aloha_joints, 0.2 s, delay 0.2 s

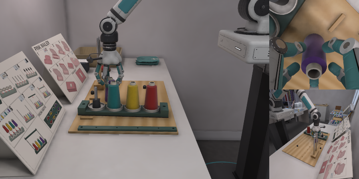R joints 3 51 87 1 42 104, 660 -28 102, 0 1 -100, -30 -95 -1, 55, tips 0 -35 147, 34 -11 146, 21 29 147, -21 29 147, -34 -11 146. Torso joints 729. Base. Camera 562 1058 471, -1 -94 -35, -100 1 1
[0.050, 0.886, 1.522, 0.009, 0.731, 1.822, 0.35, 0.000, -0.035, 0.147, 0.034, -0.011, 0.146, 0.021, 0.029, 0.147, -0.021, 0.029, 0.147, -0.034, -0.011, 0.146, 0.729, 0.000, 0.000, 0.000]

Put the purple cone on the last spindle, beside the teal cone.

[0.051, 0.886, 1.522, 0.009, 0.729, 1.821, 0.28, 0.000, -0.030, 0.147, 0.030, -0.010, 0.146, 0.018, 0.025, 0.147, -0.018, 0.024, 0.147, -0.030, -0.010, 0.146, 0.729, 0.000, 0.000, 0.000]
